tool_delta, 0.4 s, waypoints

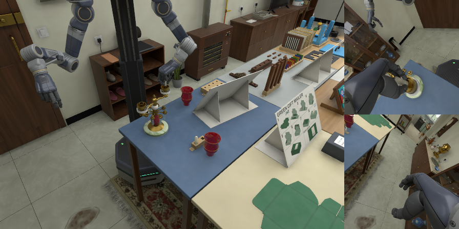R -548 610 857, 1 100 -1, 56 -1 -83, 60, tips 15 9 124, 24 84 125, 6 84 125, -10 40 66, -21 39 59. L -41 643 1096, -5 100 2, 94 4 33, 9, tips 14 -34 124, 24 -57 125, 5 -59 125, -10 -43 56, -22 -42 50. Base. Camera 917, 0 63 78, 100 0 0

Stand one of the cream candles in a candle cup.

R500500500501500500501t499500500i500500500m500501500r500500500l501500499 L501500494500501499515t500508500i500489500m500491500r500502504l500502503 B500500500
